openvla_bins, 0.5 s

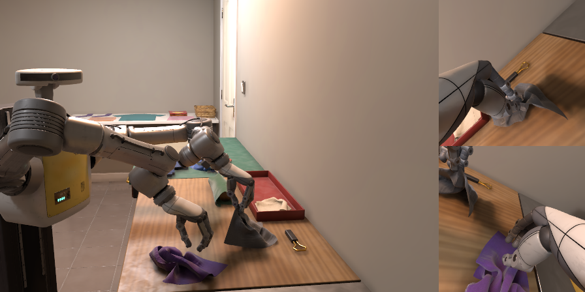R -67 269 1117, 9 96 26, 97 -3 -24, 22, tips 15 31 135, 25 70 135, 7 70 135, -11 70 131. L 67 196 1275, 1 98 21, -100 0 6, 0, tips 17 -43 134, 26 -54 136, 6 -50 133, -11 -51 131. Base. Camera 571, 1 -98 -21

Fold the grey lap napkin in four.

128 128 128 128 128 128 55 128 128 128 128 128 128 128 128 128 128 128 128 119 59 108 128 150 135 0 128 128 128 128 128 128 128 128 128 128 128 128 128 128 128
